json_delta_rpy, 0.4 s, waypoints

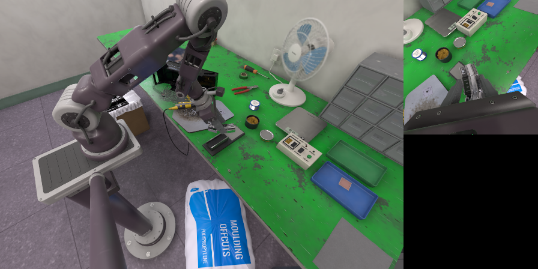R 509 -84 113, 42 -33 -85, -61 -79 0, 48. Camera 156 -400 631, 38 50 -78, 79 -61 0

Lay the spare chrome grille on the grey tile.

{"arm": {"position": {"x": -8.5, "y": 126.5, "z": -17.7}, "rotation": {"roll": 0.0, "pitch": 0.2, "yaw": 2.1}, "grip": 0.39}}
